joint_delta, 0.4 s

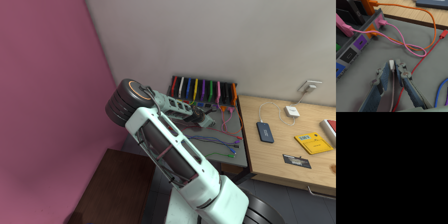R joints -66 66 -51 119 19 2 67, 547 12 25, 50 -50 -71, -71 -71 0, 19. Torso joints 323. Base. Camera -5 154 696, 63 16 -76, 24 -97 0

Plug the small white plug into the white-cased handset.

R501500502501501498499500 B500500500
